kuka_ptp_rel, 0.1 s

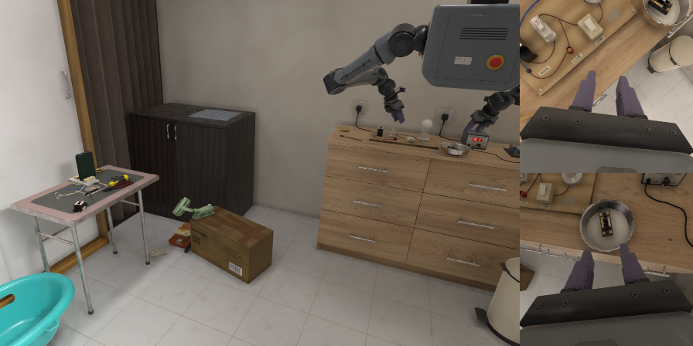R joints 37 58 -72 130 -32 -56 -84, 417 -152 361, 59 21 -78, 34 -94 0, 42. L joints 22 53 -34 116 -62 -25 -113, 457 192 364, 36 -43 -83, -77 -64 0, 34. Torso joints 516. Base. Camera -1458 236 733, 86 34 -38, 38 -92 3

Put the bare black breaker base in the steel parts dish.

END
